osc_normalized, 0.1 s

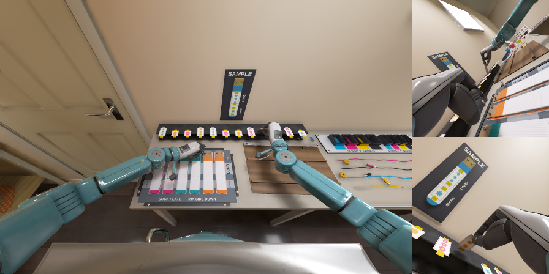R 589 -296 125, 77 -1 -64, 64 -13 76, 0, tips 15 39 125, 17 50 125, 6 43 67. L 477 15 65, 29 -51 -81, -40 70 -59, 0, tips 21 -44 80, 17 -47 124, 6 -43 74. Base. Head 0 50. Camera 111 0 626, 64 0 -77, 0 -100 0

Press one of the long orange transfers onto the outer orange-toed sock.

[-0.082, 0.133, -0.012, 0.000, 0.000, 0.000, 1.00, 0.000, 0.000, 0.000, 0.000, 0.000, 0.000, 0.000, 0.000, 0.000, 0.000, 0.000, 0.000, 0.000, 0.000, 0.000, 1.00, 0.000, 0.000, 0.000, 0.000, 0.000, 0.000, 0.000, 0.000, 0.000, 0.000, 0.000, 0.000, 0.000, 0.000]
